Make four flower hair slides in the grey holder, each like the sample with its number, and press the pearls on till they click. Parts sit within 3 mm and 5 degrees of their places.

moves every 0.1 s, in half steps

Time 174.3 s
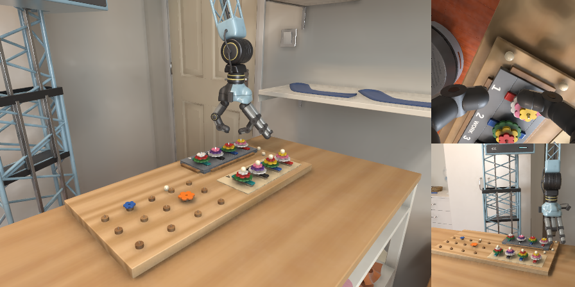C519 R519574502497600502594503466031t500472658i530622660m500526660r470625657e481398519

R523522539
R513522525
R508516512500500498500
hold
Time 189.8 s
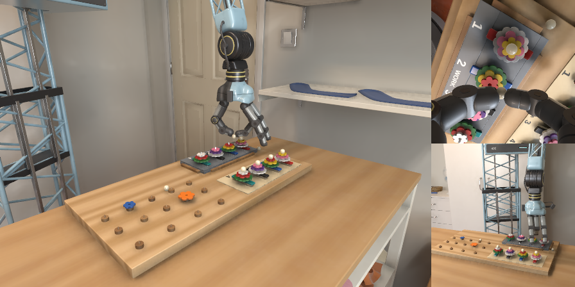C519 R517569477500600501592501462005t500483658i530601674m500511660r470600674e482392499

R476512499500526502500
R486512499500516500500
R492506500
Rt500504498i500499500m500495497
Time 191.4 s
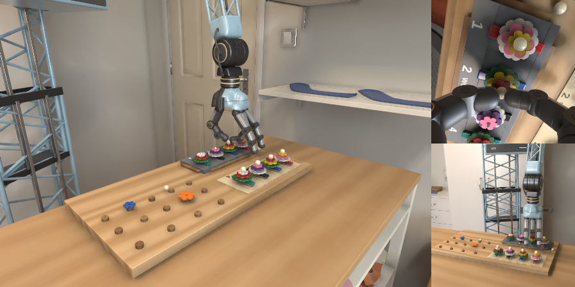C519 R513574477499600501586501450004t500483658i530600674m500511660r470600674e483395499

Rt500499500m500501500
hold
Rt500498500m500502500
Rt500497500i500508496m500505500r500508495
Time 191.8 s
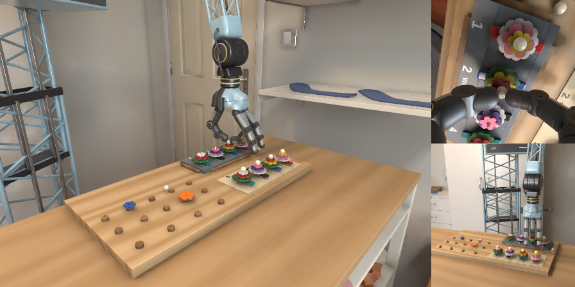C519 R513574477499600501586501450007t500482658i530600674m500513660r470600674e483395499

Rt500494500i500515491m500508500r500515490
Rt500494500i500517489m500507500r500516490
Rt500496500i500515489m500505500r500513491
Ri500510492r500509493
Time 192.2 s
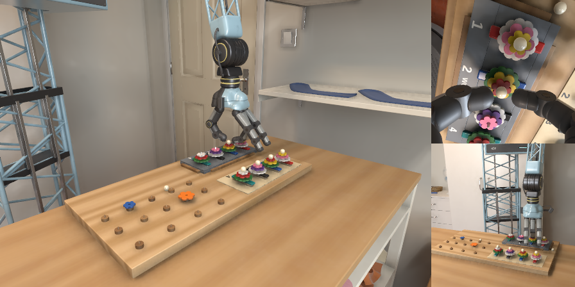C519 R513574477499600501586501450020t500477658i530619661m500520660r470618662e483395499

Ri500506495r500507494
Ri500504497r500505496
hold
R500494500r500502499
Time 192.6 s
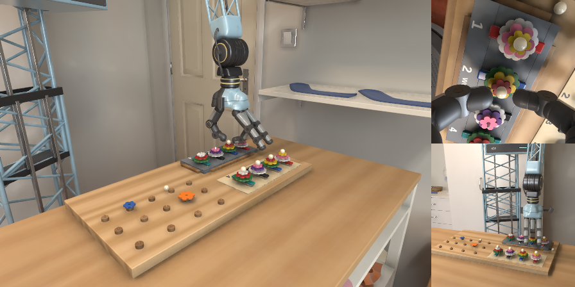C519 R513574477499600501586501450021t500476658i530624658m500521660r470624657e483395499

R500486500500502500500
R502480496500508500500i500501499
R506480492500516500500
R512488488500522500500e499500514
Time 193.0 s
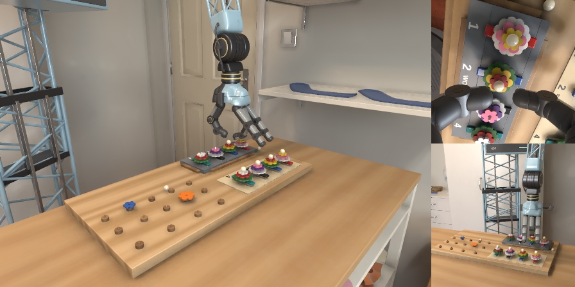C519 R514570476499600501582501443021t500476658i530623658m500521660r470625657e482393500

R515498485500526500500i500502498e501510514
R513506486500526500500e502512512
R510508488500522500500e504518506
R506510494500512500500e502512504
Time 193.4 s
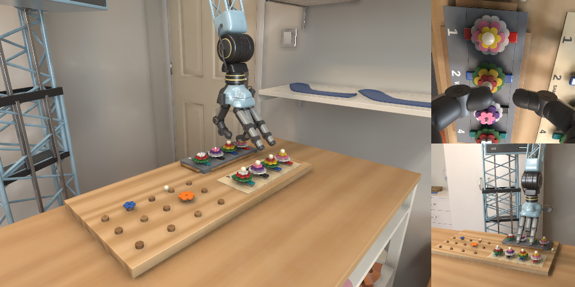C519 R517571473499600501571501429021t500476658i530623659m500521660r470625657e483395502

R502512496e502510498
R500512498e502510500
R500512498e502510498
R500516498t500500501e502512496
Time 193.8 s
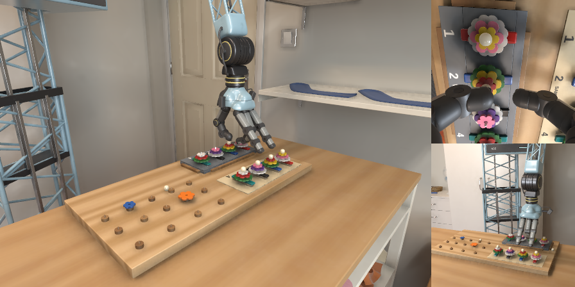C519 R517573473499600501570502429020t500477656i530623659m500521660r470625657e483398502

R500520498e502512494
R500522498e504518496
R500524498t500498504e504520496
Rt500498505e504520496
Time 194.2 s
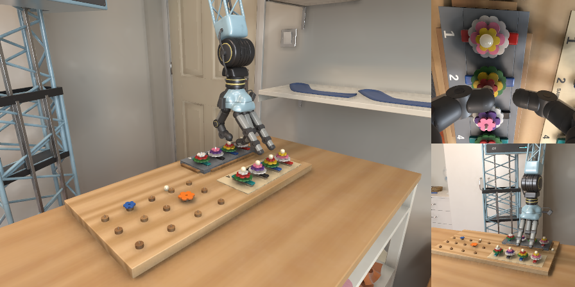C519 R517574473499600502570502429019t500479653i530623659m500521660r470625657e483399502

R500522496t500497507
hold
Rt500496508
R502520496t500496509
R502512496t500495510
R500502496t500495510
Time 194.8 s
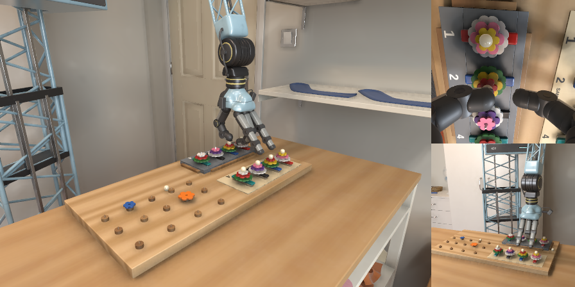C519 R517573473499600502570502429019t500478656i530623659m500521660r470625657e483398502

R500492498498494498500t500494509
R502482502498486498500t500495506
R506484506498474498500
R510488508498466498500t500500498
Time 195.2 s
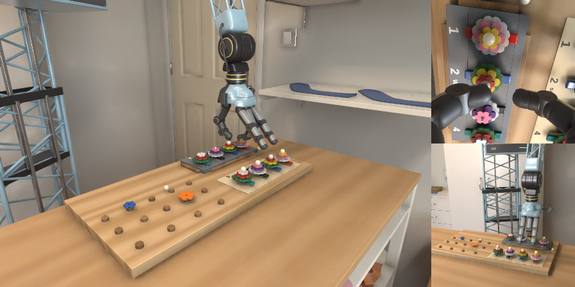C519 R518570473499600501578501437024t500474664i530623659m500521660r470625657e483395501

R512494508500464500500t500502495
R512496508500464500500t500503495
R510498508500464500500t500502496
R510498508500462500500e500500498
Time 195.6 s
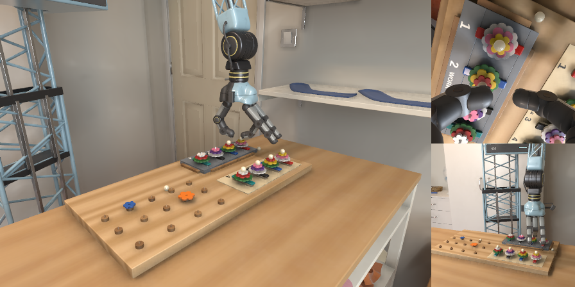C519 R520569475499600501592501460021t500476659i530623659m500521660r470625657e482394500

R510500508500462500500e500500498
R510500508500464500500e500500494
R510500508500464500500e500500492
R512500506500464500500e500500492
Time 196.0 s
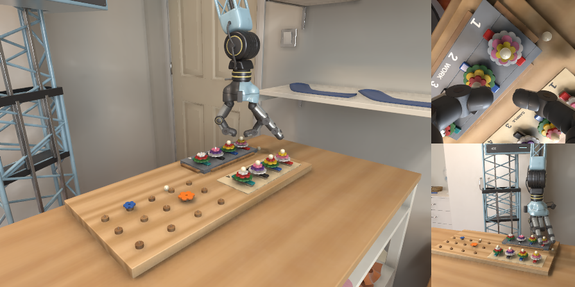C519 R522569477499600501599501488021t500477658i530623659m500521660r470625657e482394499

R512500506500464500500e500502492
R510502508500464500500e500502492
R510502508500464500500e500502492
R510500508500464500500e500500492
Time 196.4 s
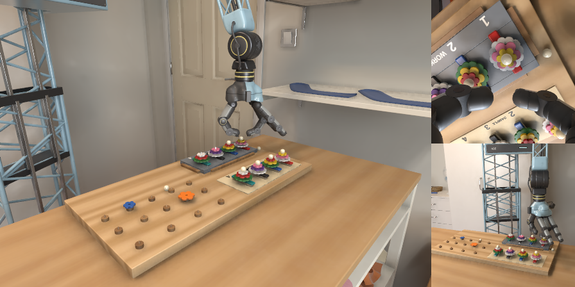C519 R525569479499600500599501516021t500477658i530623659m500521660r470625657e483394498

R510502508502464500500e500502492
R512502508502464498500
R510502506500464500500
R510502506500464500500
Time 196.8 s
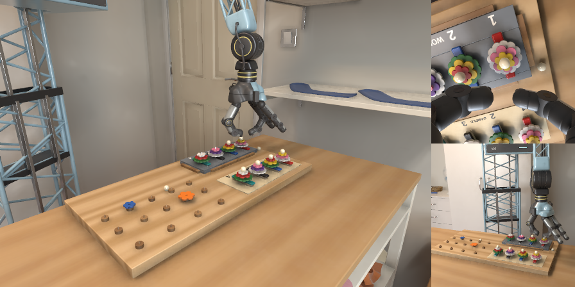C519 R527569480499600501591500542021t500477658i530623659m500521660r470625657e483395496

R510502508500464500500
R510502508500464500500
R510502508500464500500
R510504508500464500500
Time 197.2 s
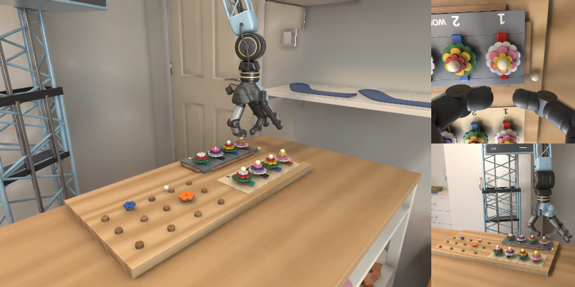C519 R529570482499600501575500566021t500477658i530623659m500521660r470625657e483396494

R510504508500464500500
R510504506500464498500
R512502506500464498500
R510502508500464500500
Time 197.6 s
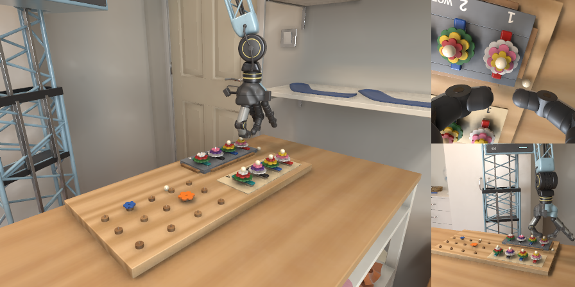C519 R532571484500600501554500584021t500477658i530623659m500521660r470625657e483397492

R510504508500464500500
R510506508500464500500
R512504508500464500500
R512504508500464500500
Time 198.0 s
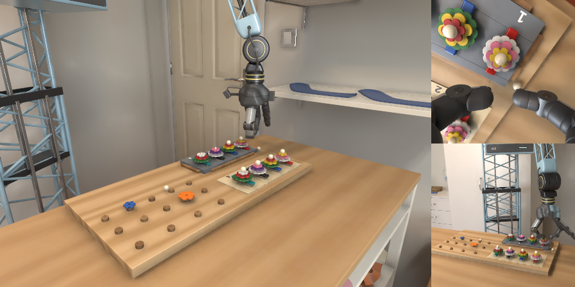C519 R534572486499600500529500596021t500477658i530623659m500521660r470625657e483399490

R510506508500464500500
R510506508500464500500
R510506506500464500500e502512492
R510508508502464500500e500510492
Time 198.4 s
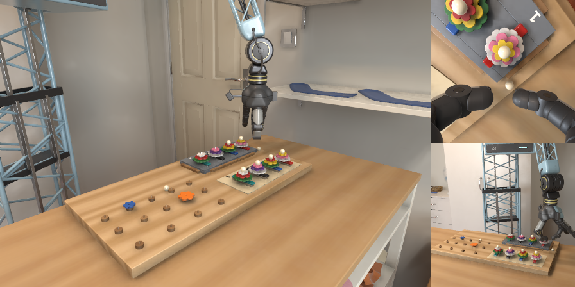C519 R536573487499600500502500600021t500477658i530623659m500521660r470625657e484401488

R510508508502464498500
R512508508500464498500
R510510508500464500500
R508514508500464500500
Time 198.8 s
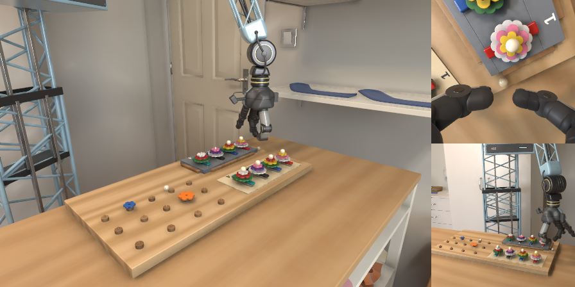C519 R539575490499600501474499597021t500477658i530623659m500521660r470625657e484404486

R508518504500472500500
R506518504500480500500
R502512504500488500500
R502504502500496498500
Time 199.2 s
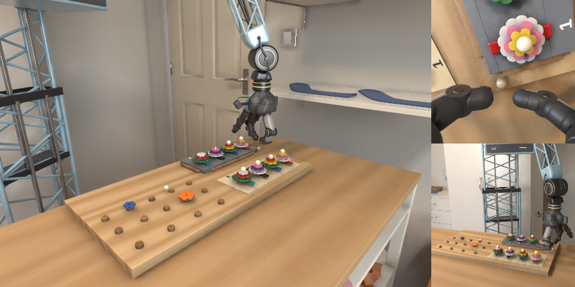C519 R540578490499600501458499591021t500477658i530623659m500521660r470625657e485408485

R500500500
hold
hold
hold
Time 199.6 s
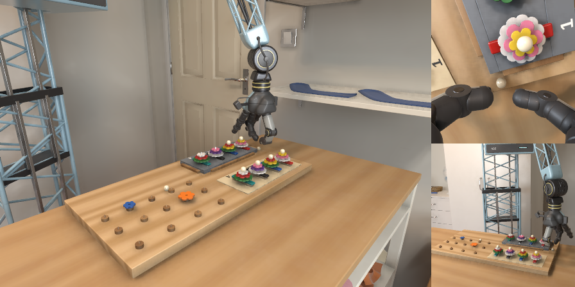C519 R540579490500600501458499591021t500477658i530623659m500521660r470625657e485408485

R500510498
R498520496
R498526496
R500526498
